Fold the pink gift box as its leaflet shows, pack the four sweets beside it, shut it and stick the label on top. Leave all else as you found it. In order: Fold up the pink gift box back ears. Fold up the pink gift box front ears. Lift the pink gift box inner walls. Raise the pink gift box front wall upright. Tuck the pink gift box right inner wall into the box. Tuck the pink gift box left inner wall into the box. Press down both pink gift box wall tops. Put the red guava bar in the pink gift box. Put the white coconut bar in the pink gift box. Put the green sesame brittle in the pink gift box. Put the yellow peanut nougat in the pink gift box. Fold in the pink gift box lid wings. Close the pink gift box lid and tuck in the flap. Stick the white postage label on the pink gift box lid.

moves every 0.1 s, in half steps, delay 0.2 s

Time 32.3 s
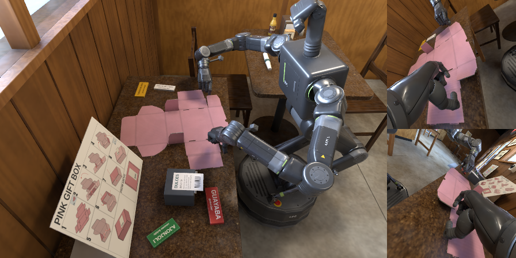C544 R522719544503596474512473404026t516519607i517575608m506543574r490540566l479539560e575680626 L531714448498600504539504408026t516482606i517425608m506456575r490460566l478461559e599678377

R502498500 L512516603498482498500
L510528596498484498500
L506546566498490500500
R503498493502500500500 L501558536
R507500469510500500500 L502542512500498500500
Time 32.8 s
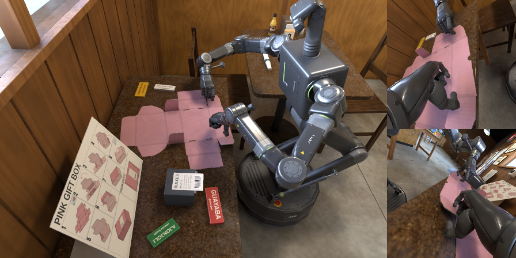C544 R524723539504595469515469406026t516519607i517575608m506543574r490540566l479539560e574683624 L533719475500600500552501415026t516482606i517425608m506456575r490460566l478461559e585685388

R510498444516500502500 L500516502
R509486450
R504470471502500502500 L504512497
R505460477 Li499499501
R505458467
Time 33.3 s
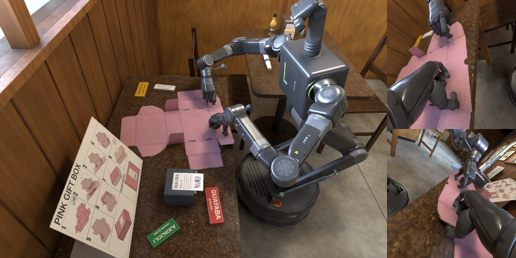C544 R526722531504597477515477404026t516519607i517575608m506543574r490540566l479539560e570684620 L533725480499600500554501416026t516481606i517425607m506456575r490460566l478461559e583689392

R507464454506500501500 Lt501500501i499499502
R510476446514500502500
R509492442521500503500 Li499498502
R510506444521500505500t501501499e450496453
R508520456515500504500
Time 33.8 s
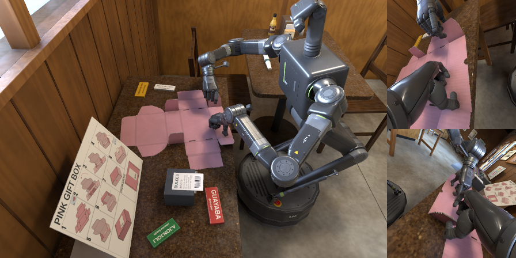C544 R527714522503598481515481403026t516518607i517575608m506543574r490540566l479539560e563684615 L533725481499600500554500416026t516481606i516426607m506456575r490460566l478461559e583689392

R507530469 Lt502501501
R504538483
R503544493 Li499497502
R500538502
R500520500
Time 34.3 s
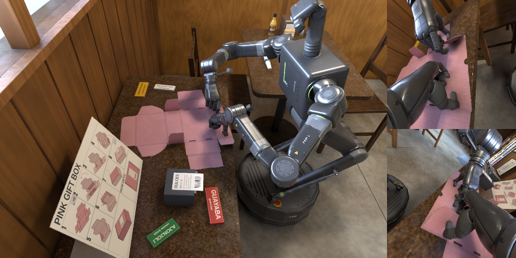C544 R529719511500600492516492402027t517518606i517575608m506545575r490540566l479539560e555685606 L533725481499600500554501416025t516481606i516425607m506456575r490460566l478461559e583690392

Li499497503
R502504500
hold
Rt501499501 Li499496503
R502504500500500498500
Rt500498501
Li499495503
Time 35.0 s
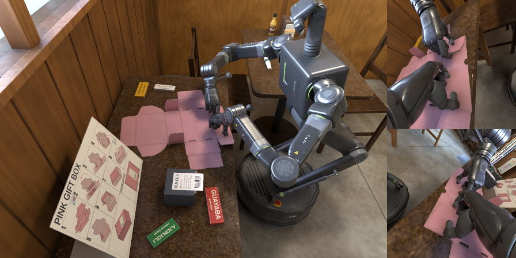C544 R528724511501600492515492402025t517519606i517575608m506543574r490540566l479539560e556687606 L533725481499600501554501416026t516481606i516426607m506456575r490460566l478461559e583690392

Rt499498501
Lt503501501
hold
L503506495500502498500
L504478489504508501500i498494503
L507448477511516506500
L508438458515524508500t499500500i500499500
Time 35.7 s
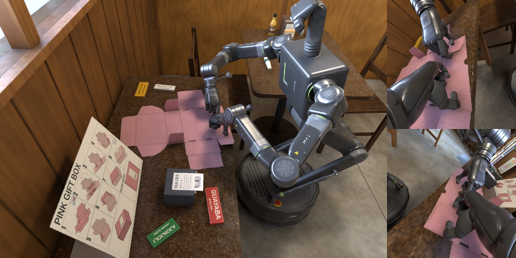C544 R529724511501600492515492402026t516519606i517575608m506543574r490540566l479539560e556687606 L533725480499600501553502415027t518482607i516424608m506456575r490460566l478461559e583689392

L511452440515528506500t498499500i501504498
L513470425517530506500t498499499i501504497
L514484419517530506500i501503498
Rt499498501 L514496417517530506500
L512508421517530506500
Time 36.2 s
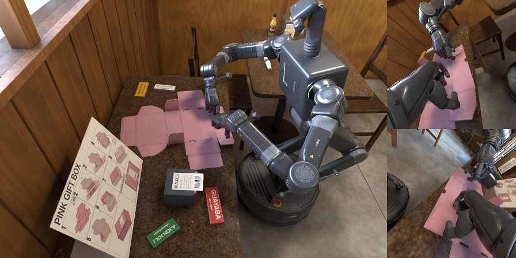C544 R529724511501600492515492402026t517519606i517575608m506543574r490540566l479539560e556687606 L535714467495599515533516407026t517481607i516424608m506456575r490460566l478461559e593684382

L510538444517520504500
L506560475512510502500e526520498
L499548520500504500500e490516512
Rt499499501 L492518552488502498500
L493488550
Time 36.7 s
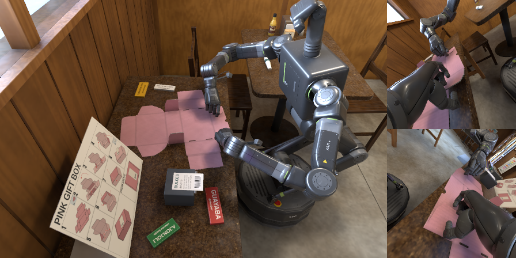C544 R529724511501600492515492402026t516518607i517575608m506543574r490540566l479539560e556687606 L538722454495596529515529406026t517481606i517424608m506456575r490460566l478461559e606685376

L499470531
Rt498499501 L498460525
L495458533
L495466545494500501500
L494476554486500498500
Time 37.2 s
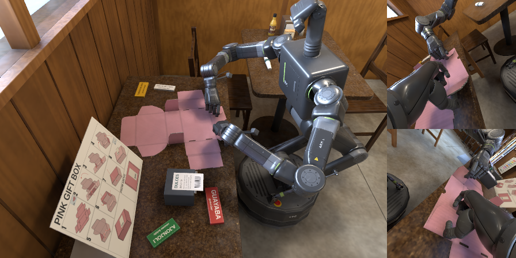C544 R529724511501600492515492402026t516518606i517575608m506543574r490540566l479539560e556687606 L536717464496597524515524404026t517482606i517424608m506456575r490460566l478461559e598685380

L493492558479500497500
L493506558477500497500
L495522545486500498500
L497532533
L498538516
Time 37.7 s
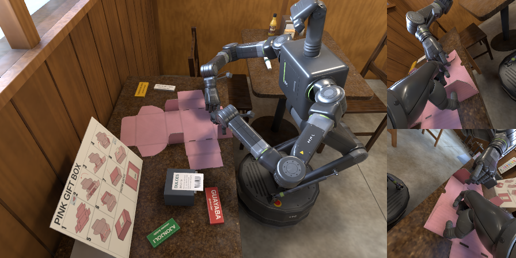C544 R529724511501600492515492402026t516519606i517575608m506543574r490540566l479539560e556687606 L534715477498600509515510402027t517482606i517424608m506456575r490460566l478461559e585684388

L499544506t499499500e503514504
L501542496m500502499
L499522496m500501499
L502508498
R502500500 L502498500t500501501
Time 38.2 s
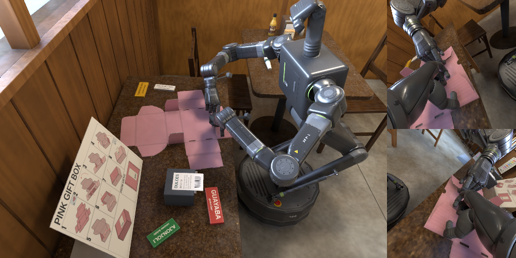C544 R529724511501600492515492402025t516519606i517575608m506543574r490540566l479539560e556687606 L534724480499600509515509402026t516481606i517424608m506456575r490460566l478461559e582687391

R501470504 L501468496t500502501
R500436510 L502434490
R498418525t500499501 L506418475
R500424538t501500500 L512424462
R495432549t501501499 L511434450
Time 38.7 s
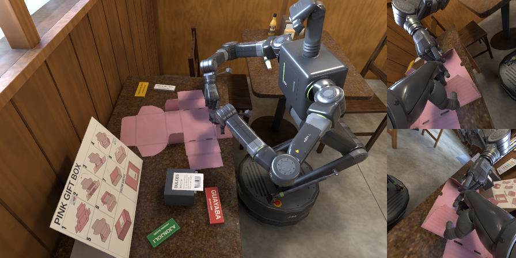C544 R528716513501600491515491402026t515518607i517575608m506543574r490540566l479539560e556685607 L533716479498600509515509402026t516482607i517424608m506457574r490460566l478461559e582685390

R490444556t501501499 L508442444
R475472564500502500500e523476533 L496472432500496498500
R460500571500506500500e527482532 L484500418500494500500
R449514580500508500500 L478516406500494500500
R444516585500508500500 L475516401500494500500
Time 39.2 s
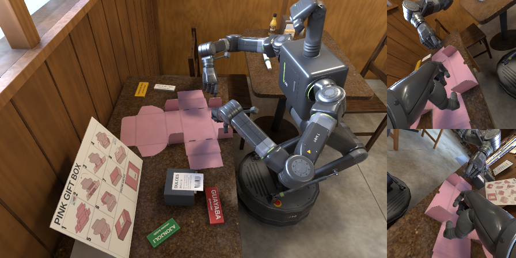C544 R524703527501600491514491401026t516518607i517575608m506543574r490540566l479539560e559677615 L534703464498600509517509402027t516482607i517424608m506457574r490460566l478461559e587677383

R442516588502506500500 L473516399500492500500
R444518587502506500500 L475518401498492500500e532490481
R448526585500508500500 L477528402498492500500e526492486
R455538578500508500500 L478538410500494500500
R470560555 L488560437500496500500
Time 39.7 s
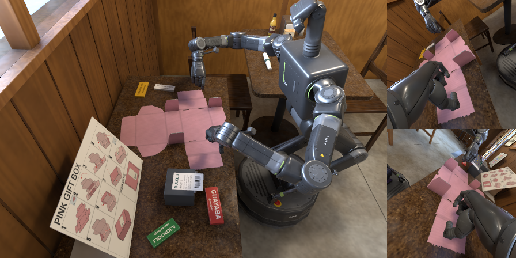C544 R510708549501600491508491401026t516518607i517575608m506543574r490540566l479539560e565675621 L527708438497600509523509403027t516482607i517424608m506457574r490460566l478461559e598676376

R487572532 L497572466
R498550512 L502552486
R501518504
hold
hold
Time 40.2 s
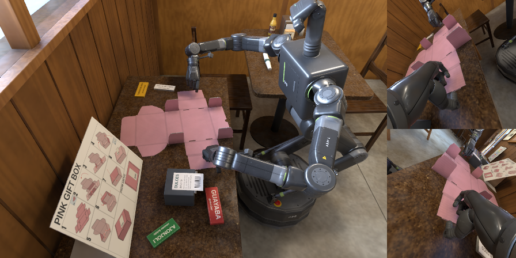C544 R504721560501600491505491401026t516518607i517575608m506543574r490540566l479539560e568678621 L525721426497600509525509404027t516482607i517424608m506457574r490460566l478461559e602679376

hold
hold
hold
R502516500504500501500 L501518504498500498500
R502532498506500501500 L499536506493500497500
R502528488 L498530514
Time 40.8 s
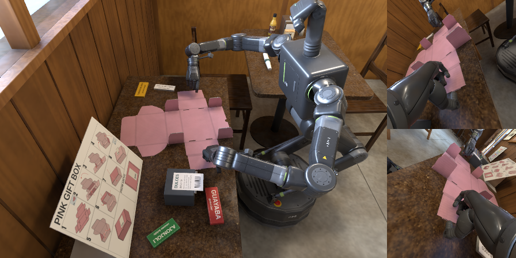C544 R504722560500600491505491401026t516518607i517575608m506543574r490540566l479539560e568678621 L525721426497600508526509404027t516482607i517424608m506457574r490460566l478461559e603679376

R503510479 L497508519
R507504477 L500506524t500499500
R505502479i499502501 L499504522502500500500i499499501
R506498483e496496499 L501498518
R504492487500500500500t501503499i499502500 L500494514500502498500
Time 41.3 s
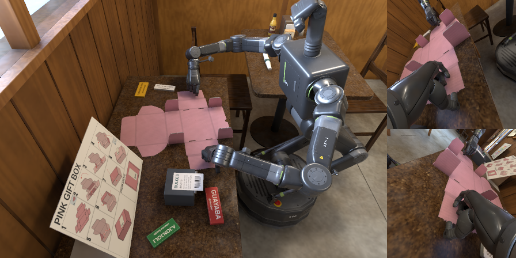C544 R504725557500600494505495400027t516517607i517574607m506543574r490540566l479539560e567680620 L524725429498600505526505404028t516484607i517425607m506457574r490460566l478461559e600681377

R504486487t501505499 L500486514502502500500t501495499
R504476487494500499500t501506498i500500499 L500476514506500501500t501494498
R506464485482500499500t501507497i500499500 L502464516517500506500t500493497
R507456483471500498500t501508496 L503456518528500508500t500492496e513498492
R508452474467500497500t501509495 L500452526531500507500t501491495e511500494
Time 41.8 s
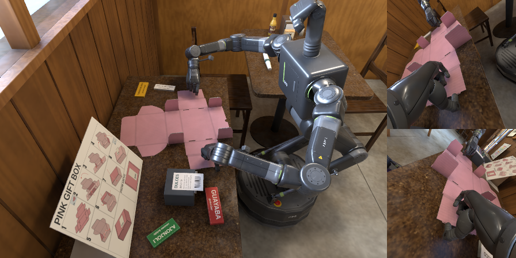C544 R504722556500600493505493400031t516514609i516576607m506543574r490540566l479539560e567679620 L524723430498600507526507404031t516486609i516424608m506457574r490460566l478461559e600680377

R511450464469498497500t501510495 L497448535529500506500t501490495
R513452450484498498500t502510494 L496452551517502504500t502489494
R513466441500498498500t502508496 L495466559502502498500
R509486454508498499500 L495486545493502497500
R504498483 L498498516t502500500
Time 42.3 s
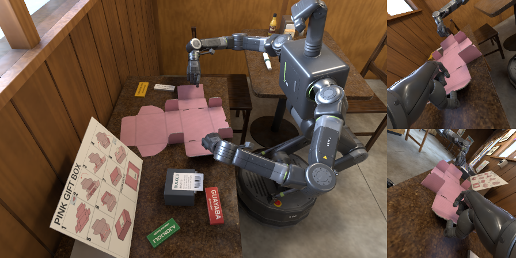C544 R505708550500597474505474403021t516523604i516575608m506543574r490540566l479539560e568678622 L523709436493597525525526407022t516477604i516424608m506457574r490460566l478461559e601679376

R499504522498500498500t502497502 L507504479502500500500t501503502
R496510551492500499500t501496502 L513510450506500501500t501504503
R494538566490500500500t500495503 L514540435510500502500t500505503
R493564562490500500500t498496502e522510511 L513564437510500502500t498504502
R497552537t498497502e513508504 L508552462t498503502
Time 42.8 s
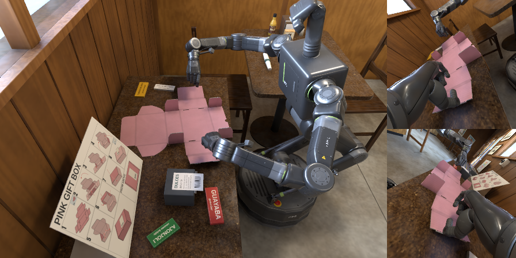C544 R505709553501597474505474403022t518523604i516575608m506543574r490540566l479539560e567678621 L523709433494597525525525406022t518477604i516424608m506457574r490460566l478461559e601679376

R498520514 L504520485t499502501
hold
Rt500499500
hold
hold
hold
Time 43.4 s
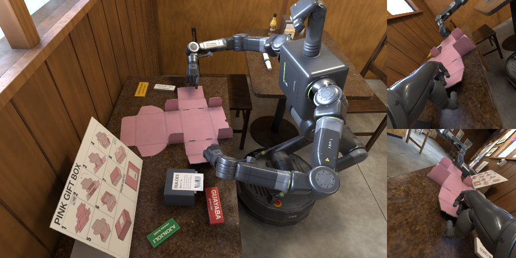C544 R504718560501596471505471404026t516519606i516575608m506543574r490540566l479539560e570680623 L525718427493596528524529407026t516481607i516424608m506457574r490460566l478461559e606681375

hold
R502522502498500500500 L500522500502500502500
R504542497496500501500 L501542504504500501500
R506536473 L498536527
R508506448 L492506552e483506509
R511480442504500499500 L493480558496500499500
R509456450508502499500 L493456550494500499500
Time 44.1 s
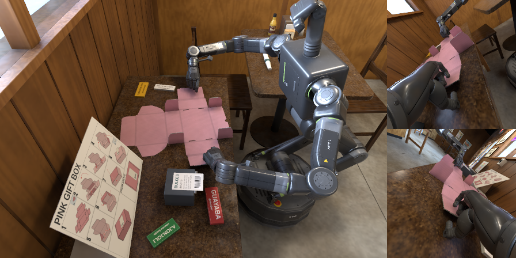C544 R504723558501595469505469405026t516518606i516575608m506543574r490540566l479539560e571682622 L524723429492595530524531408026t516482607i516424608m506457574r490460566l478461559e606684376

R507434454508500501500 L495436545492500499500
R511426452508500501500 L495428549492500499500
R512424444506500501500 L495424557494500499500
R513426437506500501500t500501500e465476481 L491426564496500499500
R513434425504500501500 L489434574496500499500
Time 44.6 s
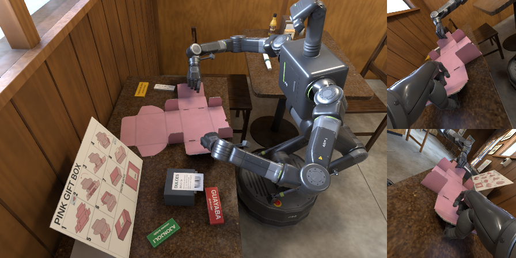C544 R506712544501597475505475403026t516518606i516575608m506543574r490540566l479539560e566680620 L522712442494597524525525406026t516482607i516424608m506457574r490460566l478461559e599680378

R514446419504500501500 L490446580496500499500
R514462421502500500500 L490462580e446484530
R513476427r500500499 L491476574t500497499
R509488452t501503499 L495488547r500501499l501500500
R504490483t501504499 L498492516t500496498
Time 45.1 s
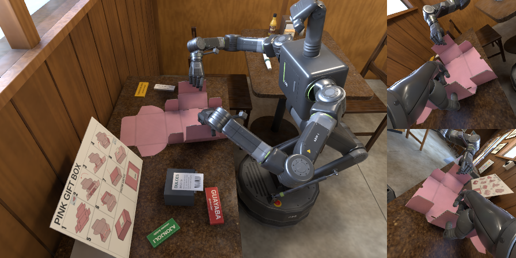C544 R509696526500598480505480402028t516517607i516575608m506543574r490541567l479539560e556676612 L519697460495598520525520405029t516484607i516424608m506456574r490459567l478461559e585675384

R498474525 L505476477502498500500t500495498
R494452555r500499500l501500500 L510454446r500501499
R492438570502502500500t500503499 L516438429498500500500t500497499
R494440566506500501500e509462519 L514440433494500499500
R496460541 L508460456
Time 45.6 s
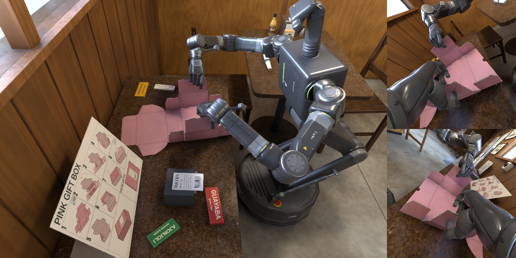C544 R509690526501598480505480402026t517519606i516575608m506543574r490541566l479539560e554674611 L519690461495598519525520405025t516480606i516424608m506456574r490460566l479461559e583672384

R498484516t500499500 Lt500501501r500500501
R500500502502500498500t500498501 Lt500502501
hold
R502498500
Lt500501500
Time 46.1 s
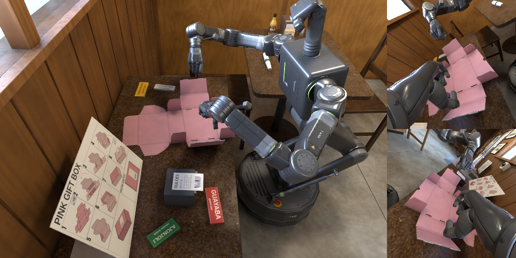C544 R508682535501598483505483402024t517520606i516575608m506543574r490540566l479539559e556668614 L520682451496598517525517405025t516480606i516424608m506456574r490460566l479461559e586668382

hold
hold
L502498500
hold
hold
R502500500
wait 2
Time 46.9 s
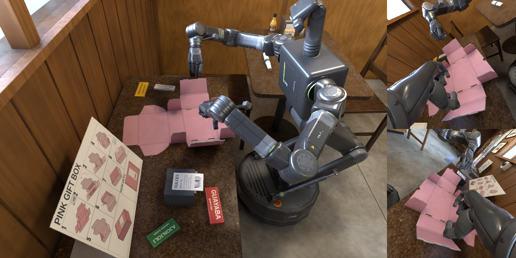C544 R508682535501599483505483402025t517519607i516575608m506543574r490540566l479539559e556668614 L521682452496598517525517405026t516481606i516424608m506456574r490460566l479461559e586668382

hold
Lt500501501i500499502m500500501
Lt501505508i500493510m499499511r500501505l500500501
Lt502514515i501482516m498491531r499498525l501502514
Lt501524516i503476514m498463547r497473550l499491537
Lt498525509i504482507m498441539r497440549l495459547
Lt499517502i504492501m499447519r499441530l491434528
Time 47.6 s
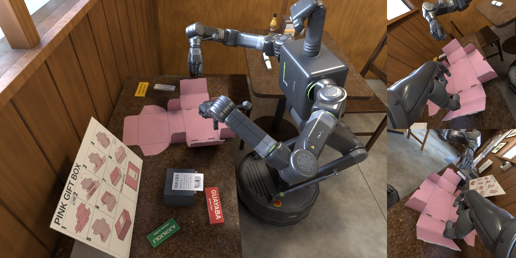C544 R508682535501599483505483402025t517519607i516575608m506543574r490540566l479539559e556668614 L521682452496598517525517405043t518490618i516411622m505454596r490462582l480463568e586668382

Lt498508499i503496499m500473503r500464508l492444506
Lm500489499r501484498l498471493
Lr500491498l500491496
Rt500499501i500501502m500500501 Ll501497498
Rt501495508i500507510m499501512r500499505l500499501
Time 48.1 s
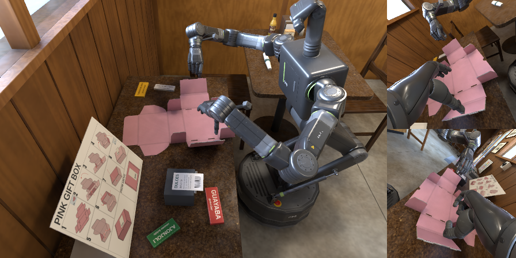C544 R508682535501599483505483402025t517519607i516575608m506543574r490540566l479539559e556668614 L521682452496598517525517405096t515512623i521396625m504396626r488398623l471397603e586668382

Rt501485515i501519516m498512532r499501524l501497514
Rt500476515i502523514m498542547r497526550l499509537
Rt499476509i504519507m499555539r495553550l495541547
Rt500484502i504509501m500546518r498564530l491563530
Rt498494499i503505499m500528502l494556506
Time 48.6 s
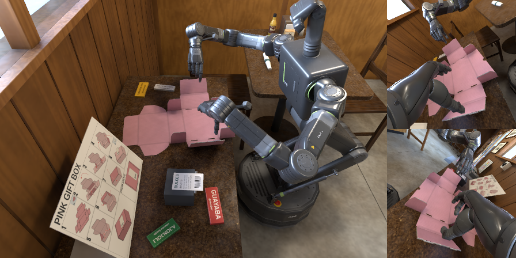C544 R508682535501599483505483402067t517500623i517598625m504566617r489549605l479539586e556668614 L521682452496598517525517405096t515512623i521396625m504394625r488393622l472398603e586668382

Rt498497499m500513499r502518498
Rr501507498l500511495
Rm500502500
hold
hold
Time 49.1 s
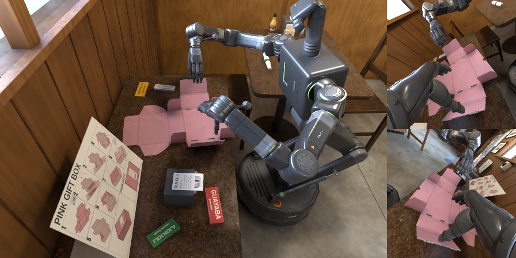C544 R508682535501599483505483402096t515488623i521605624m504606625r488605622l472603603e556668614 L521682452496598517525517405096t515512623i521396625m504394625r488393622l472397603e586668382

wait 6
R501516469504500501500t500501500m500499500r500499500l500499500 L513504508498502502500t500497501i500501500m500503500r500503500l500501500
R503538439508500501500t500502501i500499501m500498500r500498500l500499501 L525512516497504507500t500494502i500503501l500503502
R504550419510500500500 L531516518497506509500i500503501m500505500r500505500l500502501
R504552417510500502500t500502501i500498501m500498500r500498500l500497502 L531514518497506509500t500494501i500498499m501500500r500505500l500501501
R506552416510500502500l500498501 L529512520499506508500t500489502i500501500m500501500
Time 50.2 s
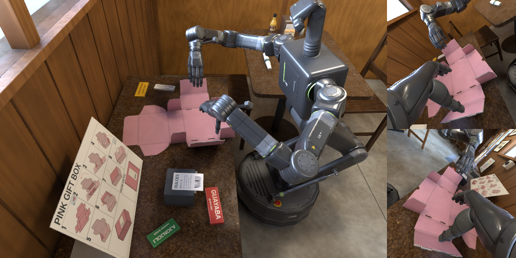C544 R508686529501599486505486401096t515489623i521605624m504605625r488606621l472604602e553670611 L523683453494599516524517404096t515510624i521399626m504396625r488396622l473400604e587669381

R506552418508500501500t500502501i500497501m500498500r500498500l500499500 L530514522499506508500t500496500m500504500r500503500l500502501
R504554417508500501500m500498500l501500500e466514438 L532516522498506510500t500498499i500500499r500505500l500503502
R504556419510500502500t500502500m500498500r500498500l500501500 L531514520498506510500t500500499i500500499m500507500l500504502
R503564429509500503500t500504501l500499501 L531514520497506509500t500498499i500503498r500505500e513500492
R504570447506500501500t500510502i500496501m500497500 L529512520497504509500t500496500m500505500r500505500
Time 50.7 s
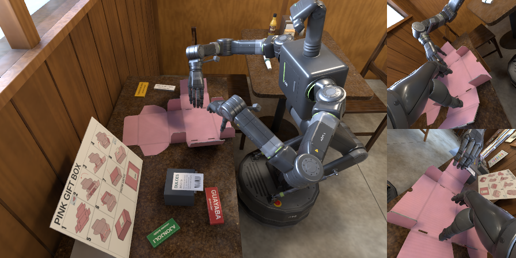C544 R508701508501600495505495400096t515491624i521602625m504603625r488603621l472602603e544675596 L530688458487598514517516403083t515501625i521405627m504400625r488402622l473403606e591671379

R502574471t500499500i500499500m500499500 L530514522497504509500t500495500i500502498m500505500r500505500l500504502
R501564492 L527516520497506509500t500495500i500505499m500505500r500505500l500504502
R502550502i500502499m500501500 L527516520497506509500t500495500i500504500m500505500r500505500
R503536504 L525516518499504508500t500495500i500504500m500505500r500505500l500506501
R503520504 L520518515499504506500t500495500i500504500m500505500r500505500l500504500
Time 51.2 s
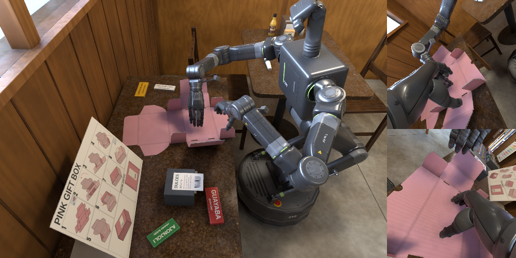C544 R508718496500600500505500400091t515494625i521600626m504600625r488602621l472601604e542681586 L537692463479597512511515402072t515496624i521409626m504408625r488410622l472408608e594672377

L516520512499504506500t500496500i500504500m500505500r500505500l500502500
R501518504 L512520510499502506500t500496500i500504500m500505500r500505500l499498499
Rt501501500m499502502 L509520509499502506500t500496500i500504500m500505500r500505500l499500498
L507520507499502506500t500496500i500504500m500505500r500505500l499503498
Rm499503502 L505522505499502506500t500496500i500505500m500505500r500505500
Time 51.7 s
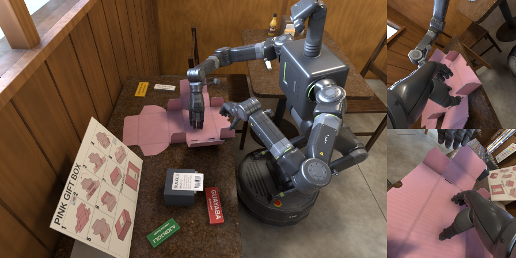C544 R508721496499600498505498400094t515492624i521601625m505600624r488602621l472601604e543683587 L541697467473596512507514401059t515489624i521416626m504416625r488418622l474418611e596674377

L500524502499500504500t500496500i500505500m500505500r500505500l500501499
L498524500499500504500t500496500i500505500m500505500r500505500l500505500
Rt501502501m498504502 L496524499499498506500t500496500i500505500m500505500r500505500
L496524499t500494500i500505500m500505500r500505500l500505500
L498524500501500504500t500496500i500506500m500505500r500505500l500505500
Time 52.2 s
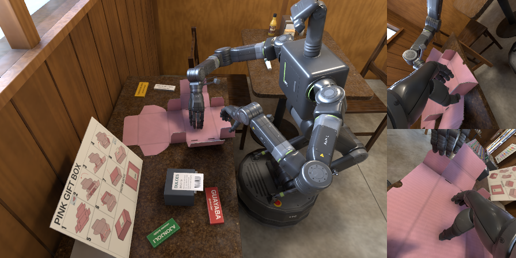C544 R508721496499600498505498400094t515491624i521601625m505600625r488602621l472601604e543684587 L542703468469594511506514401045t515484624i521423626m504423625r488425622l473421609e599677376

Rm498505501 L496524501501500504500t499494500i500506500m500505500r499505500l500505500
Rt501502500 L498516500i500506500m500505500r499505500l500505500
L498508498t500496500i500505500m500505500r500503500l500504500
Rm498505501 Lt500496500m500504500l500503500
R502520502506500499500m498505501 Lm500501500
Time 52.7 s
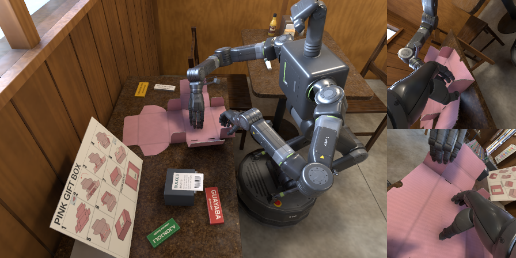C544 R508721496499600497505497400093t515492624i521601625m504600626r488602621l472601604e543684587 L541709468466593511506514401030t515476624i521432626m504431625r487433622l473430609e601679376

Lt501490498i500506499m500502499
Rm498506501 Lt500496500i500506500m500505500r500505500l500505500
Lt500496500
Rt501503501 Lt499499501i500504500m500504500r500505500l500505500
Lt500497500i500506500m500505500r500505500l500505500
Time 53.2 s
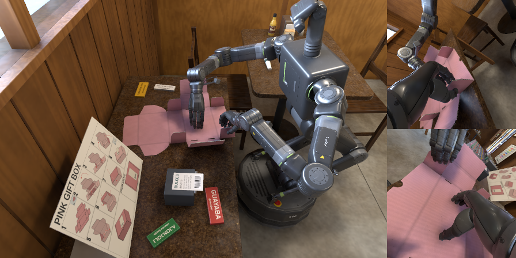C544 R508721496499600497506497400094t515492624i521601625m504600626r488602621l472601604e543684587 L541710467466593511506514401016t516468624i521439625m504436625r488435622l472434609e601679376

Rm497507500 Lt500496500m500505500r500505500l500505500
Lt500495500i500505500m500505500r500505500l500505500
Lt500496500i500505500m500505500r500505500l500505500
R500520502 Lt500495500m500505500r500505500l500505500
Rm498507500 Lt500499500i500502499m500501500r500505500l500505500
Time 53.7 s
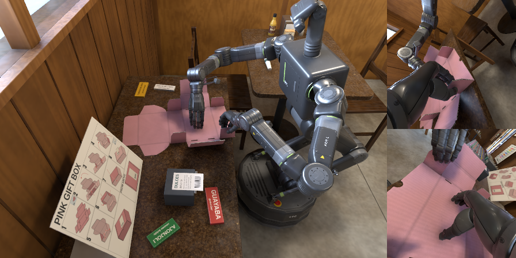C544 R509721496499600497506497400093t515492624i521601625m504600626r488602621l472601604e543684587 L541710467466593511506514401005t515465624i521446626m504444625r488444622l472442609e601679376

Rt502502501 Lt501492497i500506497m500501499r500505500l501505500
Rm498507500 Lt502484494i499509496m500502498
Lt502478491i499511495m500504497r500503498
L494496499501500496500t502480492r501505498
Rm497508500 L484488498506502487500t502480492i500512495l500501500
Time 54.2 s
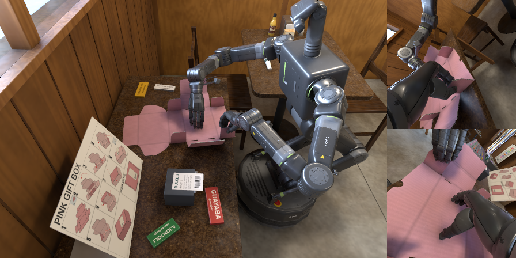C544 R508721496499600498506498400093t515493625i521601625m504601625r488602621l472601604e543684587 L541710467466593511506514401000t515462624i521448625m504448625r487449623l472449609e601679376

L471482496509504476500r501504498
L461480496508504471500r501505498
L451482495503506465500i498512495m501503499
Rm500505500 L445486496503506463500
Rt501500500 L449490498503506465500
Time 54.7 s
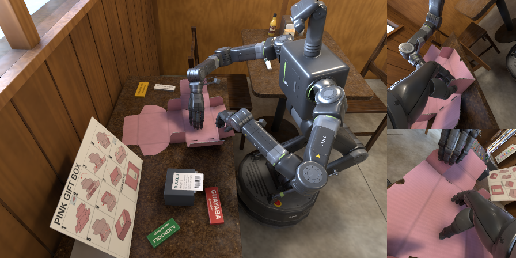C544 R508721496498600498506498400093t515494625i521601625m502603625r488602621l472601604e543683587 L537708467480597516506517402000t517461624i522449625m504448624r487449622l473451609e595680379

Rt501499500m501503501 L457496496502504471500t500480492r501507496e450492534
Rm502502501 L465502497501502478500
Rt501498499m502501501 L467506497501502482500
Rt500499500m503502501 L463514497501504478500
Rt500505501i500497501m503498501 L457524496499504470500t497480492
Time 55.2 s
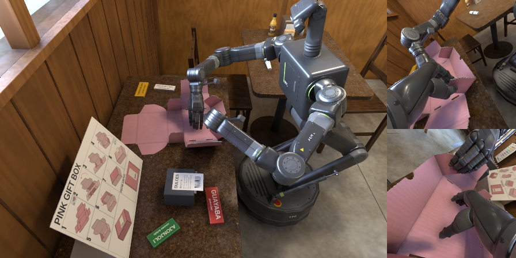C544 R508721496498600498505498400093t515495625i521601625m501604625r488602621l472601604e543683587 L528707466510598518505517402000t518461624i522449625m505448624r487449623l473451609e581679388

Rt500511502i500494502m503495501 L464524499500504474500t498490497i499506498m500502499r501503499
Rt500510502 L480518501500502486500t500501500i500501500m500501500r500499500
Li500499500m500499500l500499500
Rt500510502 Lt500502500m500498500r500498500l500498500
Rt500512502i500496500 Lt499502500i500498500m500497500r500497500l500497500
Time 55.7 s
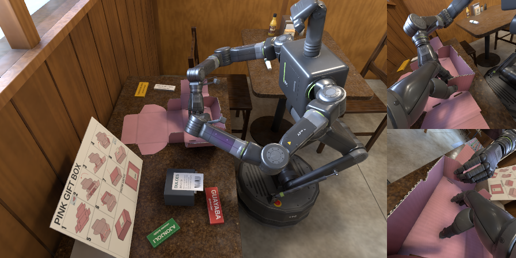C544 R508721496498600499505499400091t515495625i521598627m502605625r488602621l472601604e543683587 L520710465530593519505518402000t518461624i522448626m505447625r487449622l473451609e571679398

Rt500513502 Lt499503500i500498500m500497500r500496500l500496500
Rt500514502i500495501m502494501 Lt498508500i500489500m500491500r500492499l499489500
Rt500513502i500496501 Lm500491500r500488500l500487500
Rt500511502i500497501m502495501 Lt498505500r500491500l500490500
Rt500510502 Li499497500r500494500l500493500
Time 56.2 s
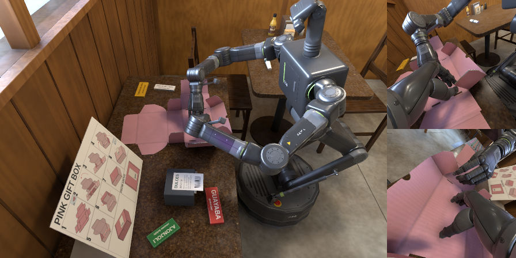C544 R508721496498600499505499400090t515496625i521597626m502605625r488602621l472601604e543683587 L520711465530594518506517402008t518466624i522444626m505443625r487444622l472445609e572680398

Rt500509502 Ll500496500
Rt500510502 Lt499500500
Rt500512502i500496501m502494501 L490500498499498506500t499502500i500498500m499498501r500498500l500497500
L471500492499494518500
Rt500513502 L454498489499492531500t500503500i500497500m500497500r500498500l500497500
